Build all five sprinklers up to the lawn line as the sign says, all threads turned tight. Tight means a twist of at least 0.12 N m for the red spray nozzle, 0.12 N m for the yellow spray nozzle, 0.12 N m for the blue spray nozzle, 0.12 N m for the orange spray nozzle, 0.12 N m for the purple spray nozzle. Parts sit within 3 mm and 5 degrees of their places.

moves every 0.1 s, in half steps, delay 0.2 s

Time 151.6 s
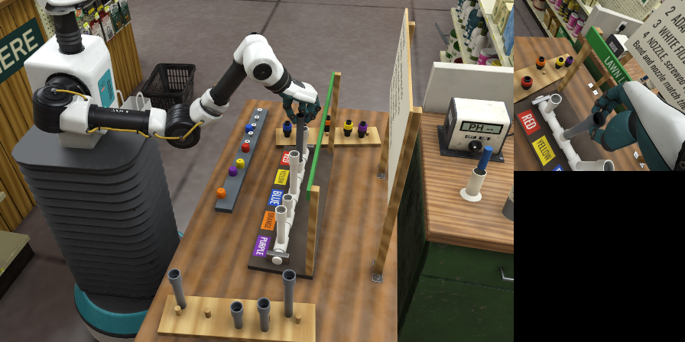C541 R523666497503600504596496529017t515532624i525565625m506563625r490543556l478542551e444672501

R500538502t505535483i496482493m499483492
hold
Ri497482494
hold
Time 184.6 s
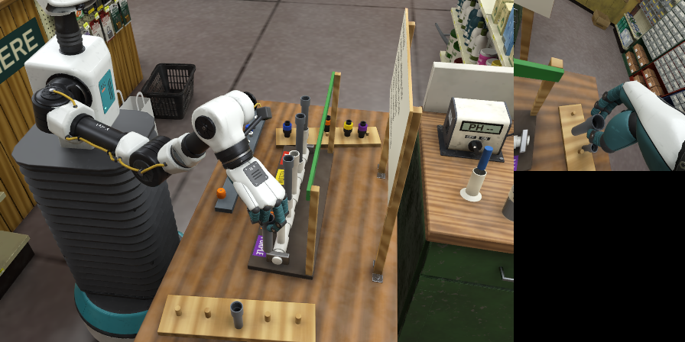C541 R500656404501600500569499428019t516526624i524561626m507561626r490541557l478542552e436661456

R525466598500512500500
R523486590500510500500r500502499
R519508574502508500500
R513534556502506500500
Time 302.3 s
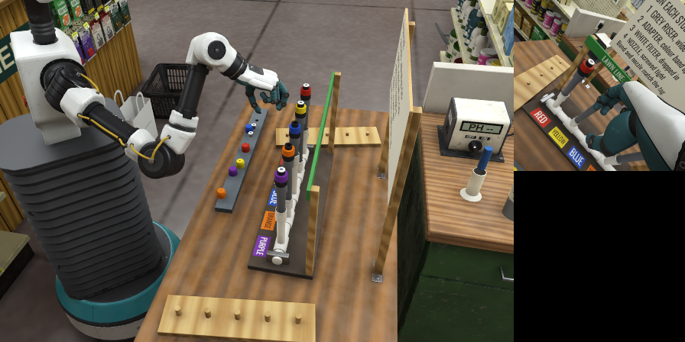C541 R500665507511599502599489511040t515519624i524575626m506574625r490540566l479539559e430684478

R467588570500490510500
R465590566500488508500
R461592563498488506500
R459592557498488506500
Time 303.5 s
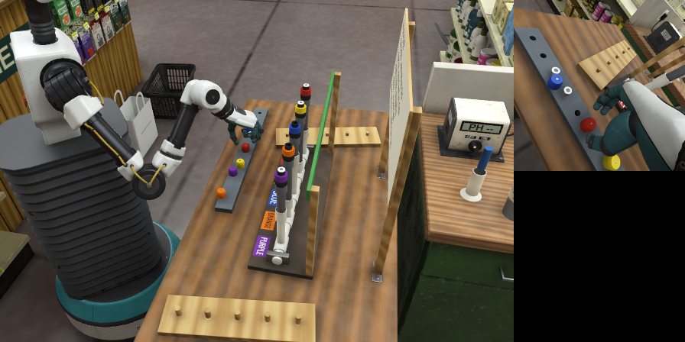C541 R483711534500600500596500528040t515519624i524575626m506574625r490540566l479539559e411717496

hold
R500504502t500505500i500493500m500495500
R500516502
R500524502i500493499m500495500
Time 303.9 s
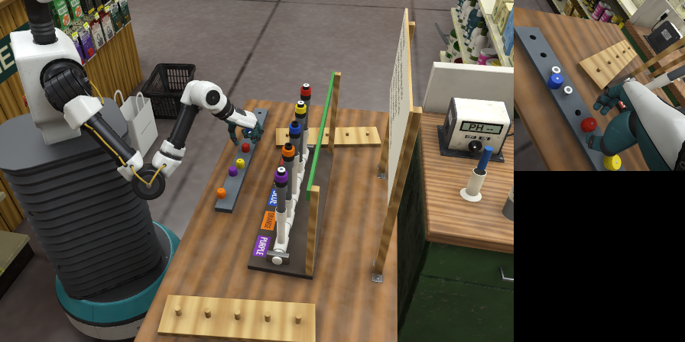C541 R483711534500600500596500528037t515521624i524573626m506573625r490540566l479539559e411717496

R498524502t500504500i500493499m500495500
R498516502t500504500i500494500m500495500
R498508502t500504500m500495500
R498500502t500504500i500495500m500495500
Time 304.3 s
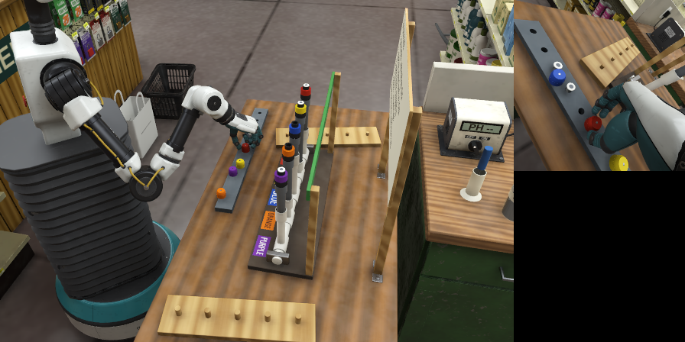C541 R483716534500600500596500528023t515526624i524564625m506566625r490540566l479539559e408719496

R498500502t500499500i500499500m500495500
Rt500502499i499498499m500499499
Rt501508498i499497499m500498499r500500499l500500499
Rt501513497i499495498m500497498r500500497l500500497
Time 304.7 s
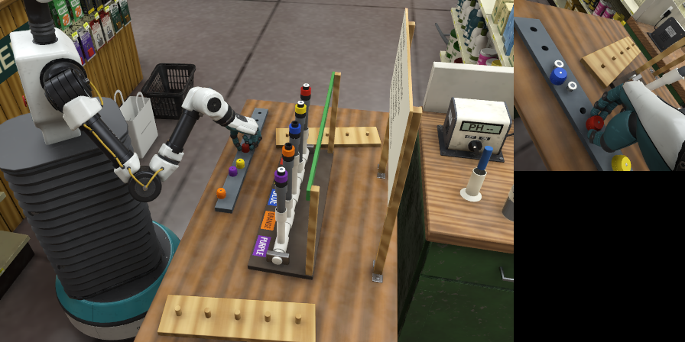C541 R484717534500600500596500528020t515526624i524561625m506562625r490540566l479539559e408720496

Rt501513497i499494498m500495498
Rr500500497l501500497
Rr500500497
Rl501501498
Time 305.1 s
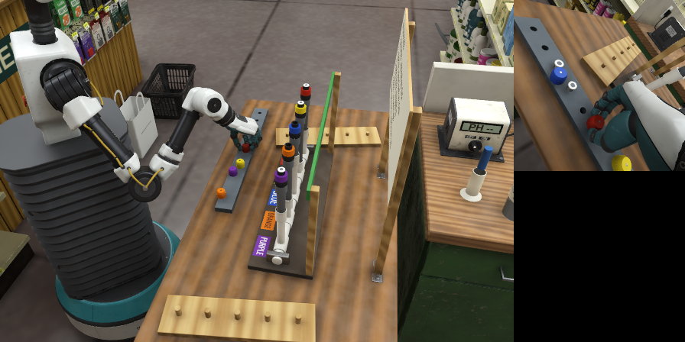C541 R484717534500600500596500528018t515528624i524561625m506563625r490540562l479539556e408720496

R498494502r500500497l500500498
R498480502
R502462502r500501497l500500498
R516440502
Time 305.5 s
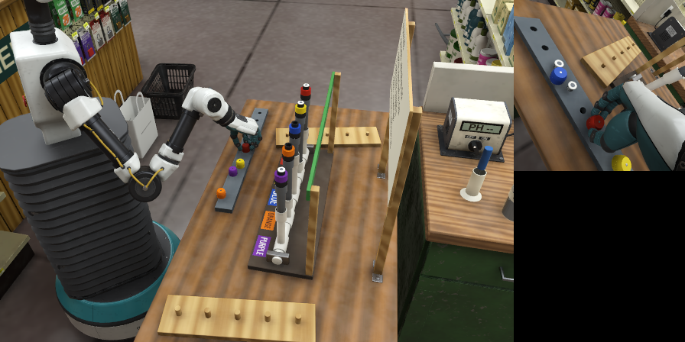C541 R484715534500600500596500528018t515528624i524561625m506563625r490540559l479539553e408719496

R532426504500498498500
R550418507r499501499l500501499
R562414509500498496500
R568410509
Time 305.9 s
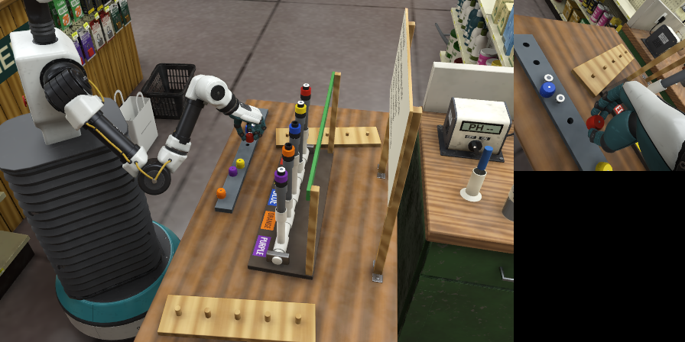C541 R492701535500600500596500529018t515528624i524561625m506563625r490541557l479540552e419713502

R564410509502498496500r500501499l500501499
R558406507502496496500
R554402507500494496500
R550398505500492496500
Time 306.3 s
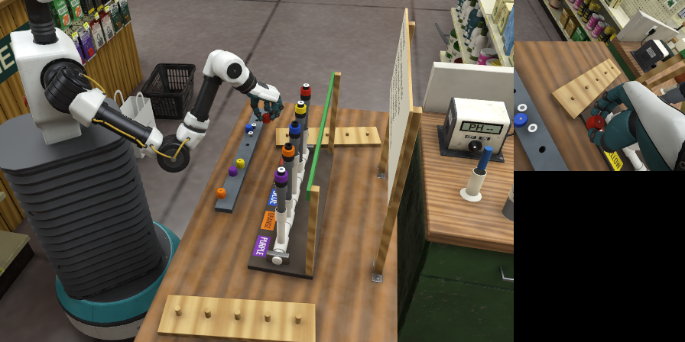C541 R505683537502600502595497532018t515528624i524561625m506563625r490542556l478542551e433699513

R546396505500490496500
R540396503500490496500
R538396502500490496500
R540398491500490498500
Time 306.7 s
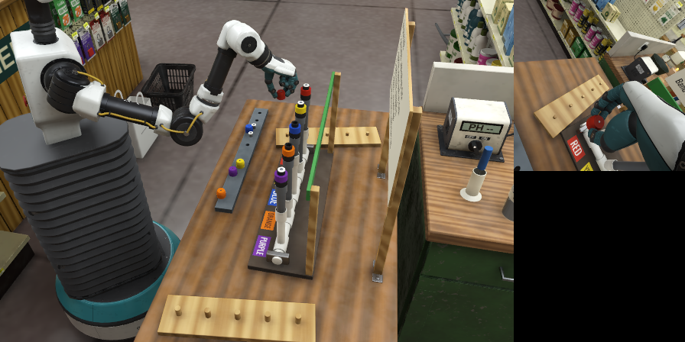C541 R514665538504600502593496537018t515528624i524561625m506563625r490542556l478542551e443680522

R540408481500490500500
R536430466500492500500
R531454452498496502500
R527480438498498504500
